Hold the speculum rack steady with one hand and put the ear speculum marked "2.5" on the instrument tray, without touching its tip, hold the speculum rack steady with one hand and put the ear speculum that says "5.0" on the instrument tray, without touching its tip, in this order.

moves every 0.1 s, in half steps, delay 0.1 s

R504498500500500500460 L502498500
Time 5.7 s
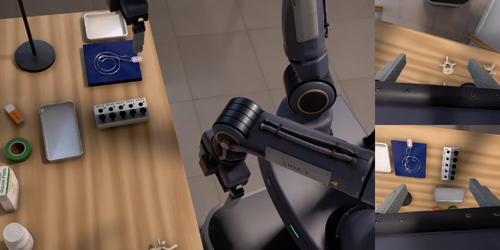C559 R489706428500600500539500408110e567644434 L538720345500600500540500408110e603642306

R502500498500500500460 L498502506500502502500
R500506494500500498460 L489508517500504504500
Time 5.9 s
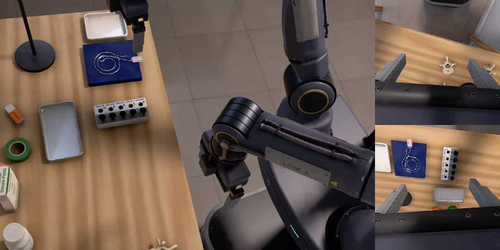C559 R489706428500600500539500408110e567644434 L538720345500600500539500408110e603642306

R495514488502500498460 L475518536498510506500
R491524485504502496460 L458526557499516508500
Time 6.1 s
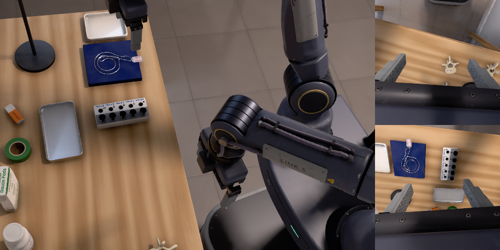C559 R489707428501600500539499408082e567645434 L536722348498600500538501407110e602642307

R488534479503502492460 L449532572499518512500
R484542473503502490471 L442536579499520514500
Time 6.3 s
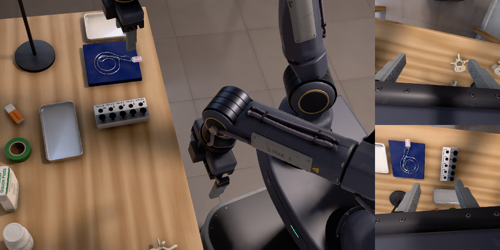C559 R487711426503600501539500408053e564645433 L531725355495600499531501405110e598644311

R482546469503502490500 L440538581499520514500
R482550467505502490500 L440538581499522514500
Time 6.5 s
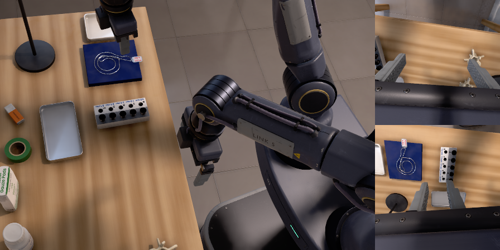C559 R485715423507600502538499408031e560647432 L525729363491600499524502403110e592647316

R482552467505504492500 L440538581499522514500
R482554467505504492500 L440538583499522516500
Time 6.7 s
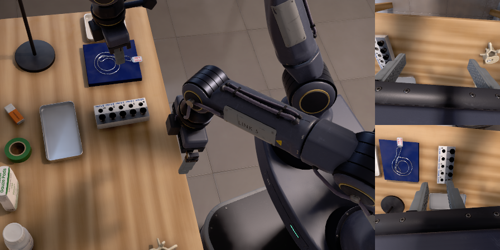C559 R483721420511599504537500407031e554650431 L518733372486599500516502401110e586651323

R484554471503502490500 L442538581499520516500
R486556473503502490500 L442542579499522514500
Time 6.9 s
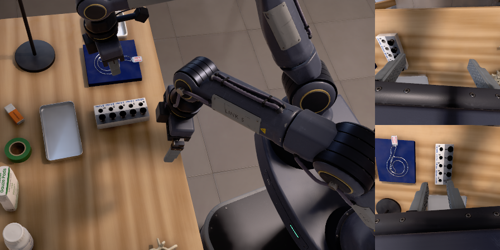C559 R481727416515599506536500407031e549653429 L512737381481598500509502400110e582657329

R486556477503502492500 L443548574499522514500
R488554479504502494500 L445556572501522516500
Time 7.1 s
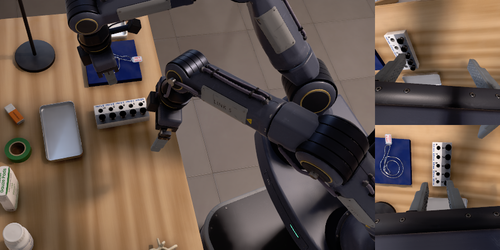C559 R479733414519598507535500406031e544656427 L505742389477597501501502400110e577663336

R491548483504502494500 L449556568501522516500
R493542484502502494500 L453556566499522516500
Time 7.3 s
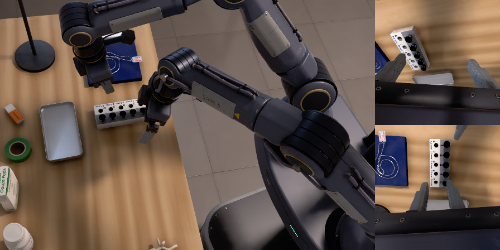C559 R477739412521597508535500406031e539659425 L500749396472596504493502400110e574670342

R495532488502500496500 L460548555499518514500
R497520492 L473532538501512510500
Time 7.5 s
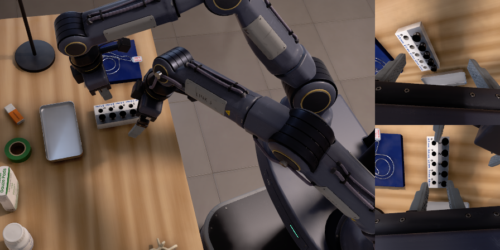C559 R476744411524597508534500406031e536662424 L495755403467594505485500401110e571677348

R500508494500500500500 L487514519500506506500
L496504504
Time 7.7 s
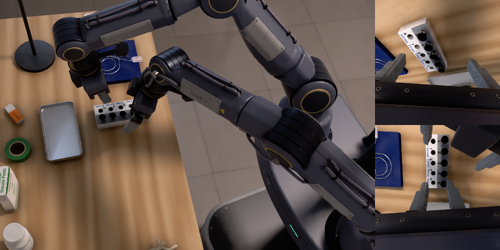C559 R476746410524597509534500406031e535664423 L492758407465594506481500402110e569683351

hold
L502498498
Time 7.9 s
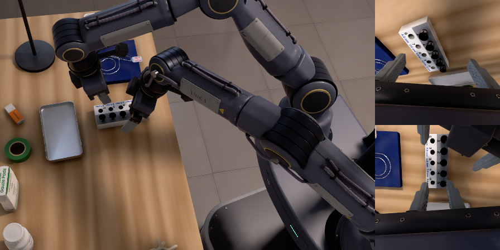C559 R476746410524597509534500406031e534664423 L492758407465593506481500402110e569684352

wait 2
R504498500
R506496500 L506496498
hold
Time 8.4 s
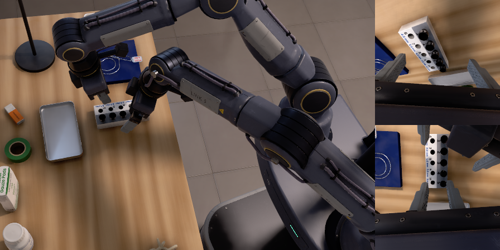C559 R476746410524597509534500406031e534664423 L492758407465593507481500402110e569684352

R504496498
hold
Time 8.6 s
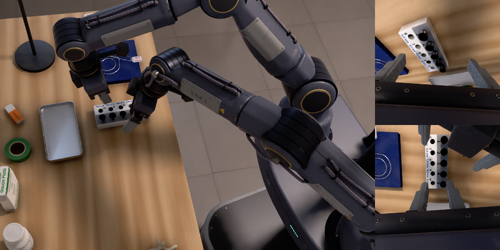C559 R476745410524597509534500406031e535664423 L492758407465593507481500402110e569684352

hold
R504500500 L506498504500496500476
R508504499500502500500 L513500509500490500500
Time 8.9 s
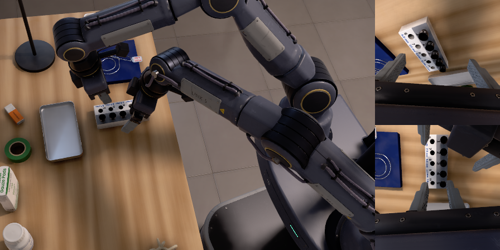C559 R476745410524597509534500406031e535664423 L492758407465593507481500402110e569684352

R512508499 L521502516500482500500
R516514499502504500500 L528504522500474498500
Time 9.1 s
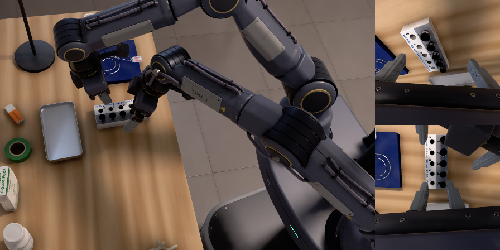C559 R476746410524597508534500406031e535664423 L493758408465593506484500401110e570684353

R518520499502504500500 L532508528500468498500
R522524498500504500500 L532512530502466498500
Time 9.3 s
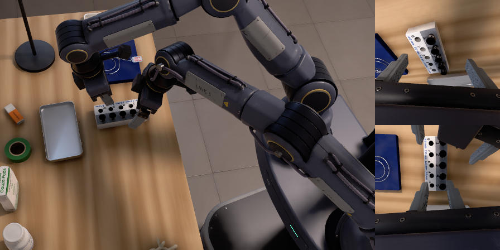C559 R478747410524597509533500405031e535663423 L495758410465594502493500400095e572685356

R526528498500506500500 L530518528502466500500
R528532498500506500500 L526524524500470500500
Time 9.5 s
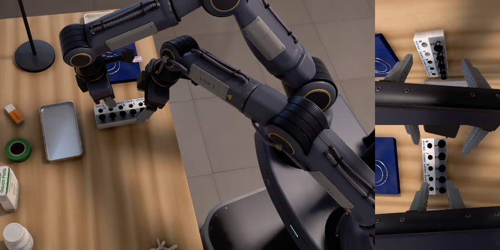C559 R480750410525597508531500405031e535663424 L498760414466594498506500400086e573687361

R526532498500506500500 L517534517500476500500
R522526498 L507538508500484498500
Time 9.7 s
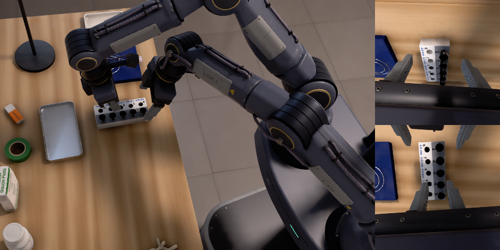C559 R483754410525596508529500404031e536663424 L501762417466594494518500402086e575690365

R518520497500504502500 L498540500500492500500
R516516499 L494536496
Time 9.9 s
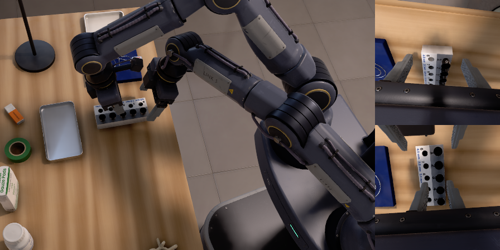C559 R485757410525596507527500404031e536663424 L502767418467594492524500403086e575695367

R514510499500502500500 L494526496
R508506499 L496518498
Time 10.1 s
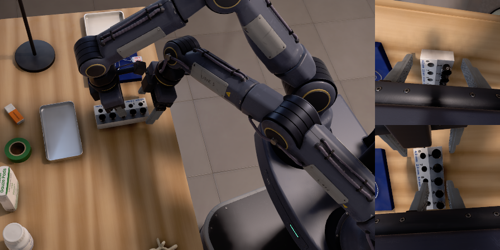C559 R486759409525597507526500403031e537662425 L501771417467594492525500403086e574698368

hold
R504500500
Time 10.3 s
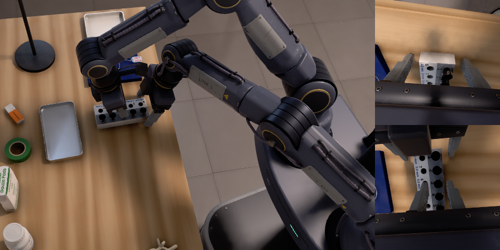C559 R487760409525597507526500403031e537662425 L500773417467594492525500403086e574700368

hold
hold
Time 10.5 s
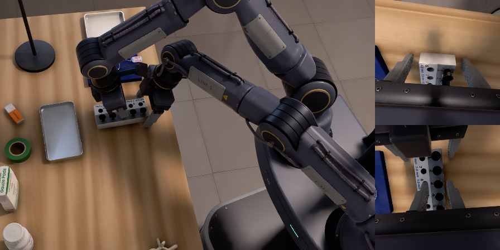C559 R487760409525597507526500403031e537662425 L500773417467594492525500403086e574700368

R502502498 L504498498500500500467
R502508498
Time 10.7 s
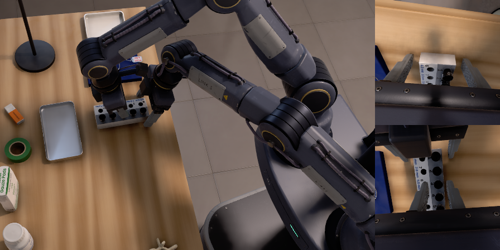C559 R487760409525597507526500403031e536662425 L500773417467594492525500403086e574700368

R504516498
R504522500
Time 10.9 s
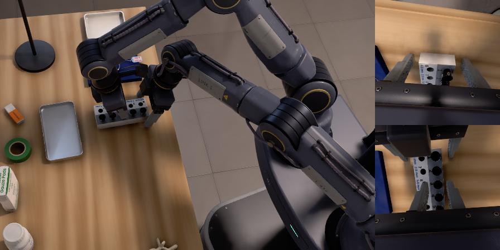C559 R487761409525597507526500403031e536663425 L500773417467594492525500403079e574700368

R504524500
R502522500
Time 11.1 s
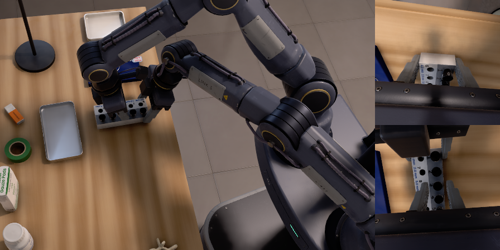C559 R487764409525597507526500403031e535664425 L500773417467594492525500403060e574700368

R502514498
R502508498 L502498500500500500493
